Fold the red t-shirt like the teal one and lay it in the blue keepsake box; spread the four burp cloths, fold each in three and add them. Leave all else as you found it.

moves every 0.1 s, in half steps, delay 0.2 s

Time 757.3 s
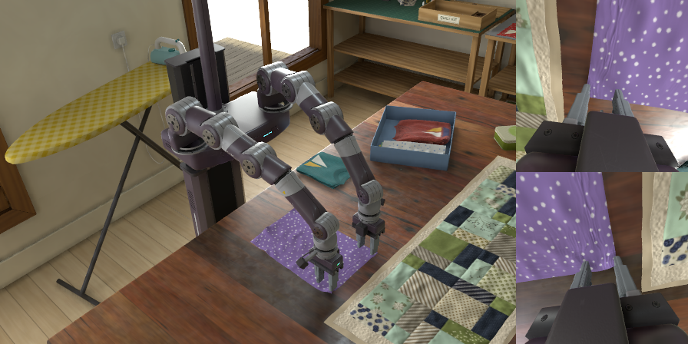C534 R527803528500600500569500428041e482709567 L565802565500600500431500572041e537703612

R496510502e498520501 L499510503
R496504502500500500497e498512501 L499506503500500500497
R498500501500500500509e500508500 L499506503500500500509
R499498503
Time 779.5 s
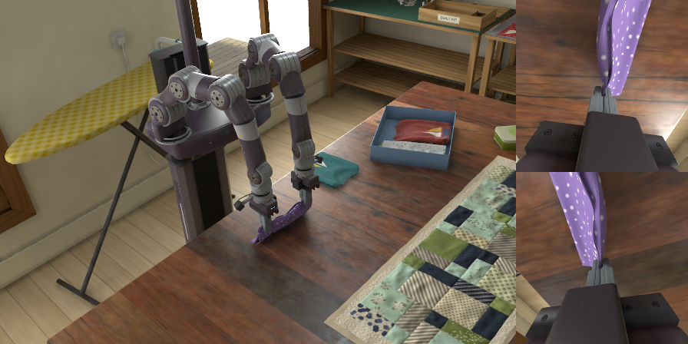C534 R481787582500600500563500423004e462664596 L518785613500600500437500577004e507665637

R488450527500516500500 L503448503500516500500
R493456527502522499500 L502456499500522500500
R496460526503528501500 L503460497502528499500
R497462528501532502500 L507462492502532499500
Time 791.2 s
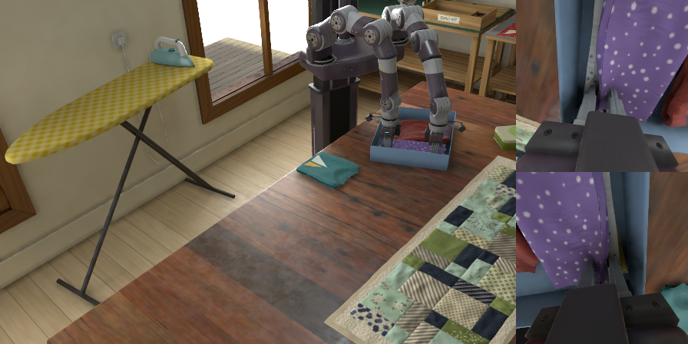C534 R610800708500600500464500407029e596675723 L655799690500600500536500593028e646693740

R498496496 L497498497
R497496497 L497494497
R497486499 L498484501
R498472501 L498472501
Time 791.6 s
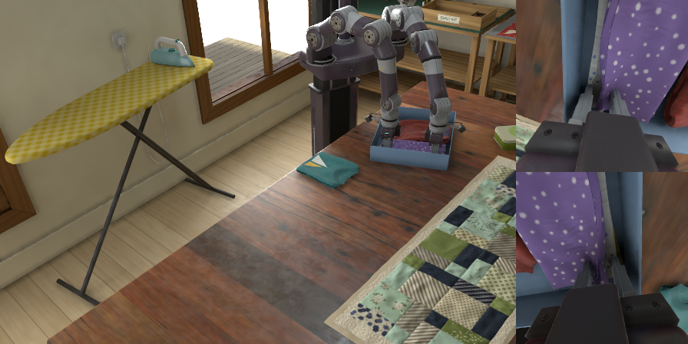C534 R610800707500600501463500407034e596675722 L654799689500600500536500593032e646694739

R499464503 L498464501
R499462503 L499462503
R499460503 L501458502
R501456502 L501454502
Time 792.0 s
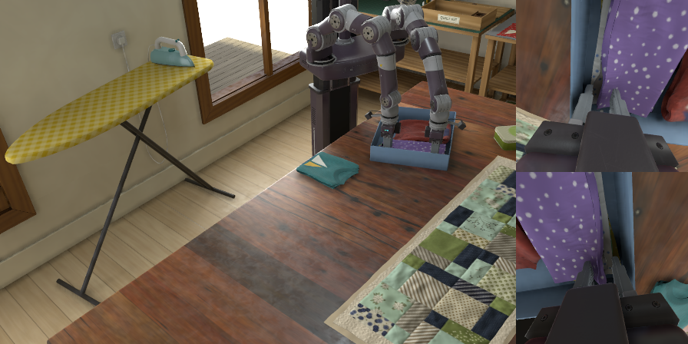C534 R609795707500600500463500407034e595671723 L654794689500600500536500593032e646690740

R499448503 L501448502
R500440504 L500442504
R500434504 L500432504
R500432504 L499430503
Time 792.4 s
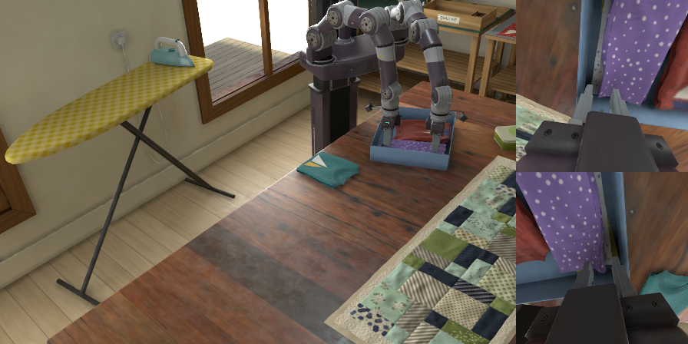C534 R609785707500600500464500407034e592660727 L654783689500600500536500593032e646679741

R499454503 L499454503
L499482503
R500500500500500500500
hold
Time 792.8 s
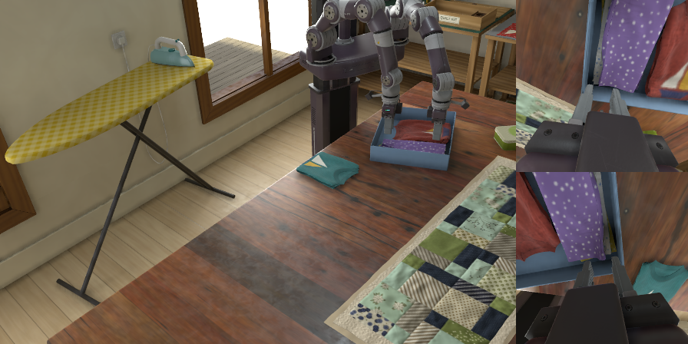C534 R609774707500600500464500407034e590652730 L654772690500600500536500593032e646672743

hold
R485480515500490500506 L499480527500490500507
R472464526500482500513 L499462551500482500514
R466456533500478500500 L499454562500478500500
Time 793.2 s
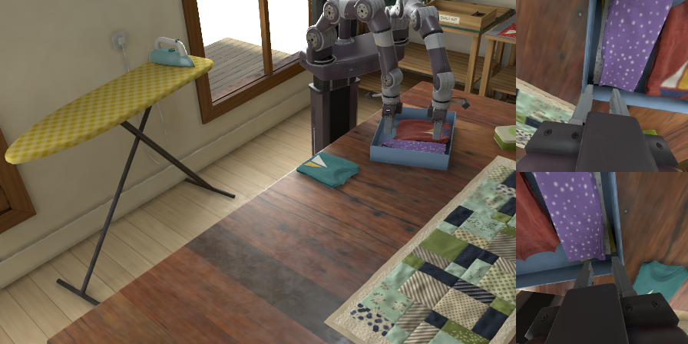C534 R610774707500600500464500407035e589651730 L654772690500600500536500593032e646670744

R468460532500478500506 L498458564500478500507
R470462526498478501500 L500462564500478500500
R471468524501480502507 L499466562500478500507
R472472526501480502500 L497470563503478501500
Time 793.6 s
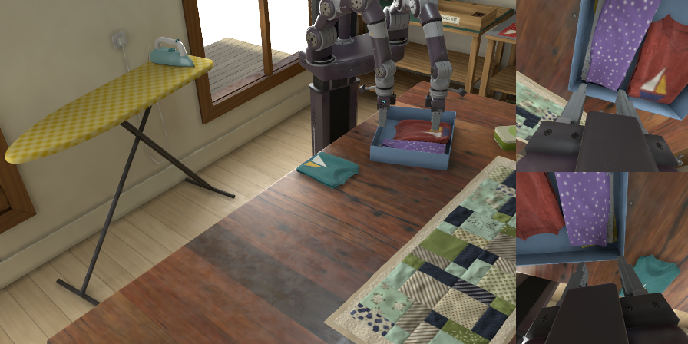C534 R603765713501600500479500402053e584642736 L654764702500600499521501598053e646656751

R474476525501478502505 L496474563503478501505
R474480525500478500500 L495478566502478499500
R476482524500478500505 L494482569500478500505
R476484524500478500500 L492484569501478502500
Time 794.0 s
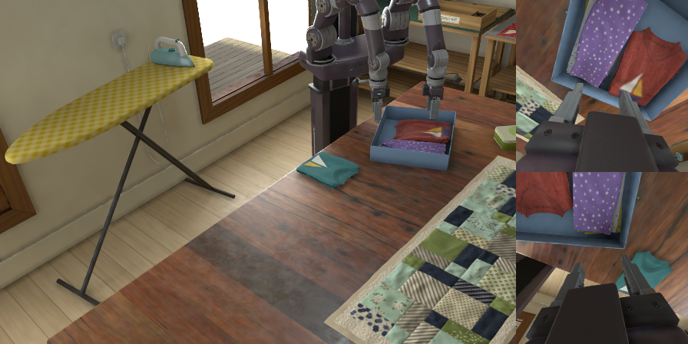C534 R598760717500600500493500400065e580638739 L653759713500600499507501600065e645649757

R478484523501478502505 L491484568503478501505
R479486522501480502500 L491484568502478499500
R479488521500478500505 L490486570502478499505
R479488521500478500500 L489488568500478500500
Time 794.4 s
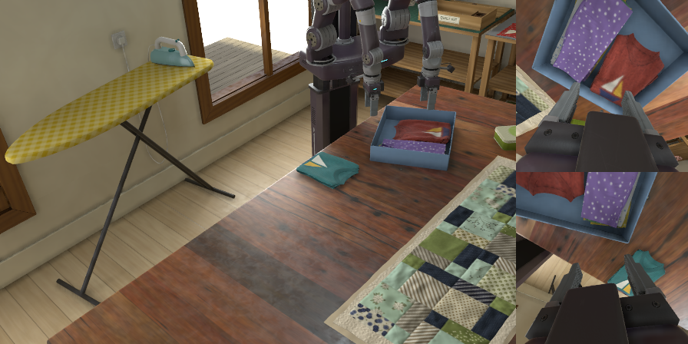C534 R593757722500600500509500400075e577634742 L652755727500600499491501600075e644641766

R479488521500480500505 L489490568501478502505
R480492520498480501500 L488490571503478501500
R482494519498478501505 L486492572503478501505
R484494518501478502500 L486494572500480500500
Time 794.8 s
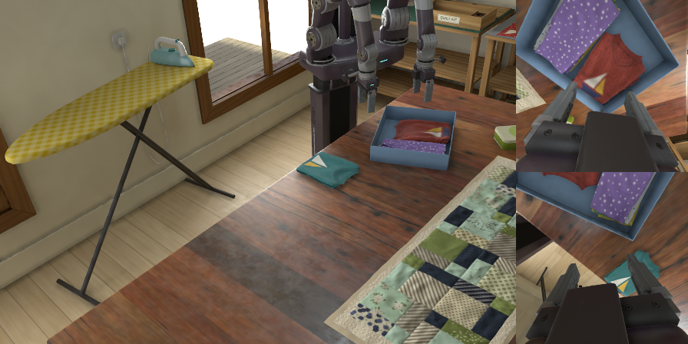C534 R588754726501600500526500403085e573631746 L649753743500600499473501596085e643634776

R483496516501480502500 L486496567500480500500
R489498509500488500500 L491496543
R495498504 L495498518502496499500
hold
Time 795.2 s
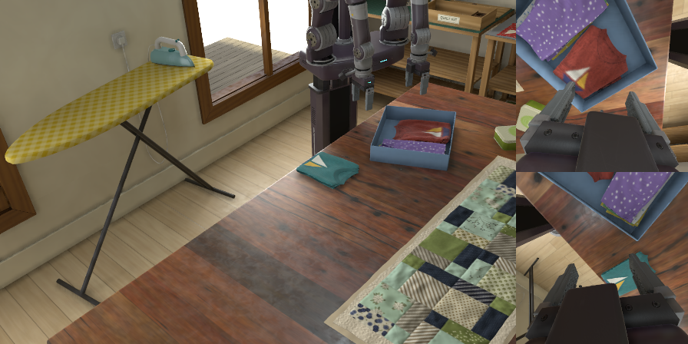C534 R585753730500600500540500408090e571630748 L646752757500600499460501591090e641631784

hold
hold
hold
L500498500
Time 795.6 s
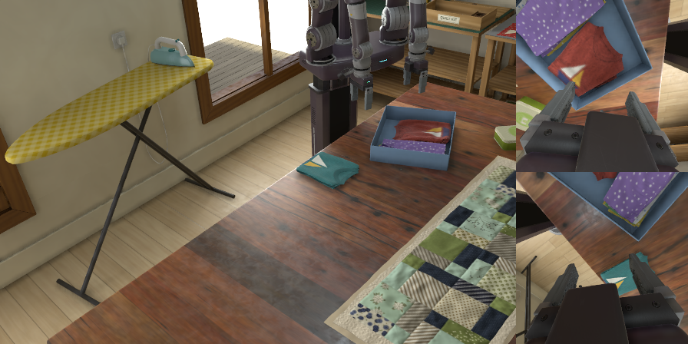C534 R585753730500600500541500409090e571629748 L646752757500600500459500591090e641631784

hold
L500500500
hold
hold
hold
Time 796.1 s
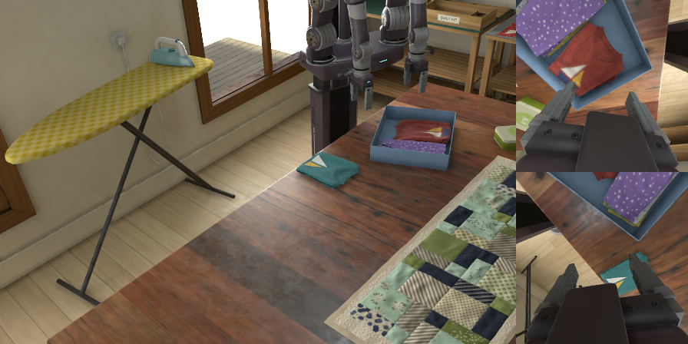C534 R585753730500600500541500409090e571629748 L646752757500600500459500591090e641631783

hold
hold
hold
hold
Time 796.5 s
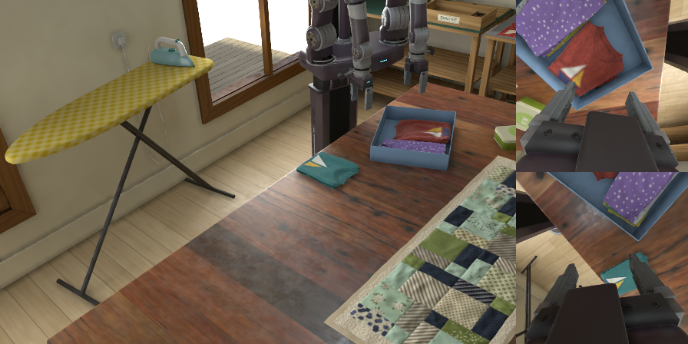C534 R585753730500600500541500409090e571629748 L646752757500600500459500591090e641631783

hold
hold
hold
hold
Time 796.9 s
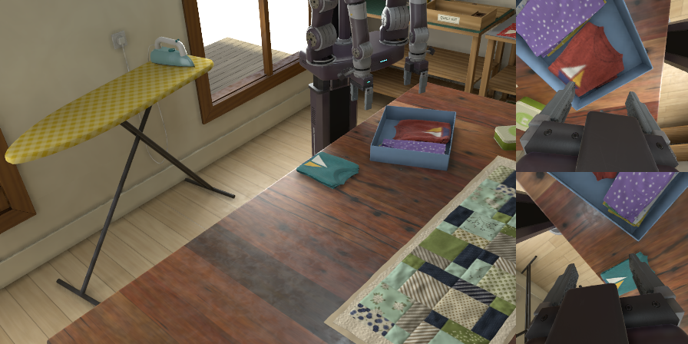C534 R585753730500600500541500409090e571629748 L646752757500600500459500591090e641631783

done
